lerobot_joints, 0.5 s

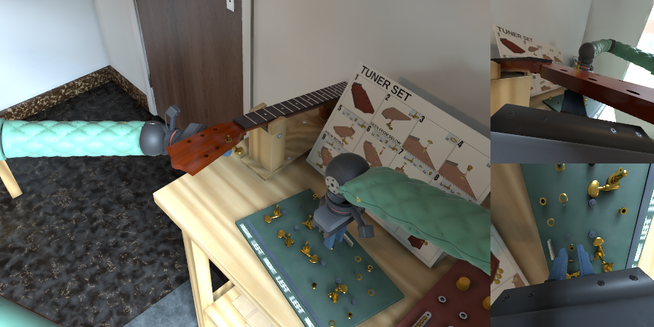R joints 115 45 -120 115 -79 72 -1, 696 -189 867, 0 0 -100, -90 43 0, 20. L joints 83 57 -96 108 21 39 -119, 744 108 973, 6 -98 17, -100 -6 0, 0. Torso joints 519. Base. Camera 73 -295 1719, 62 33 -71, 46 -89 -1
{"right_j1.pos": 115.3, "right_j2.pos": 45.0, "right_j3.pos": -120.4, "right_j4.pos": 115.3, "right_j5.pos": -78.7, "right_j6.pos": 71.7, "right_j7.pos": -0.7, "right_grip.pos": 18, "left_j1.pos": 83.4, "left_j2.pos": 57.2, "left_j3.pos": -95.6, "left_j4.pos": 108.4, "left_j5.pos": 20.9, "left_j6.pos": 39.2, "left_j7.pos": -118.5, "left_grip.pos": 0, "t1.pos": 518.6, "forward.pos": 0.0, "left.pos": 0.0, "turn_left.pos": 0.0}

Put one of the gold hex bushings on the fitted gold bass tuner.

{"right_j1.pos": 115.2, "right_j2.pos": 44.8, "right_j3.pos": -120.4, "right_j4.pos": 115.2, "right_j5.pos": -78.7, "right_j6.pos": 71.7, "right_j7.pos": -0.6, "right_grip.pos": 18, "left_j1.pos": 83.0, "left_j2.pos": 57.2, "left_j3.pos": -95.0, "left_j4.pos": 108.4, "left_j5.pos": 21.6, "left_j6.pos": 39.4, "left_j7.pos": -119.0, "left_grip.pos": 0, "t1.pos": 519.1, "forward.pos": 0.1, "left.pos": 0.0, "turn_left.pos": 0.0}
